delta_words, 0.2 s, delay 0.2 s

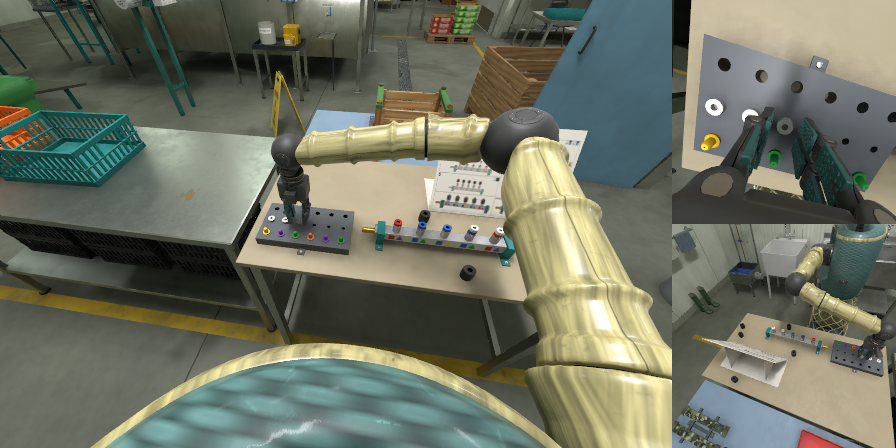R -120 581 562, 0 100 0, 99 0 -15, 34. Base. Camera 619, 0 74 67, 100 0 0

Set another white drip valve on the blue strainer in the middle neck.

R down 18 away 1 B500500500
